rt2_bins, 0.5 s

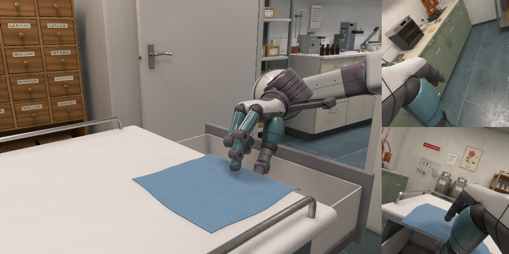R 445 -631 923, 61 -17 -78, 62 -51 60, 30, tips 22 23 153, 22 93 155, 8 54 93. L 592 -106 1176, 0 0 -100, -100 0 0, 119, tips 22 14 152, 30 -130 154, 6 -130 154. Camera 982 -621 1156, -94 -20 -29, -20 98 -1

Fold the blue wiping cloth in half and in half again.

0 130 127 148 130 131 128 198 128 130 128 128 125 128 128 128 127 128 128 128 128 128 128 0 128 128 128 128 128 128 128 128 128
